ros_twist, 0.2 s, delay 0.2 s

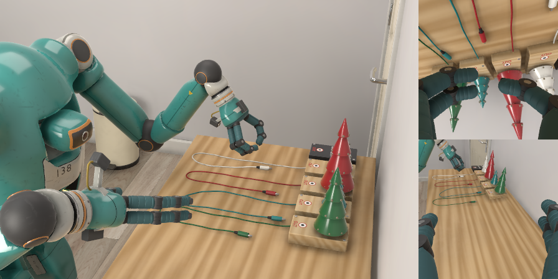R 479 -351 323, 37 86 -35, 93 -33 17, 126, tips 0 -75 146, 12 74 147, -12 74 147. L 549 253 126, 62 -11 -78, 30 95 9, 22, tips 0 20 129, 12 -19 130, -12 -19 130. Base. Camera 787 -1111 846, -23 86 -45, 96 27 1

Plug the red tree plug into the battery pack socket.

right_twist: {linear: {x: 0.000, y: 0.000, z: 0.000}, angular: {x: 0.00, y: 0.00, z: 0.00}}
right_gripper: {position: 0.126}
right_thumb: {thumb_x: 0.000, thumb_y: 0.000, thumb_z: 0.000}
right_index: {index_x: 0.000, index_y: 0.000, index_z: 0.000}
right_middle: {middle_x: 0.000, middle_y: 0.000, middle_z: 0.000}
left_twist: {linear: {x: 0.011, y: -0.007, z: -0.010}, angular: {x: -0.02, y: 0.27, z: 0.14}}
left_gripper: {position: 0.022}
left_thumb: {thumb_x: 0.000, thumb_y: 0.000, thumb_z: 0.000}
left_index: {index_x: 0.000, index_y: 0.000, index_z: 0.000}
left_middle: {middle_x: 0.000, middle_y: 0.000, middle_z: 0.000}
cmd_vel: {linear: {x: 0.000, y: 0.000}, angular: {z: 0.00}}
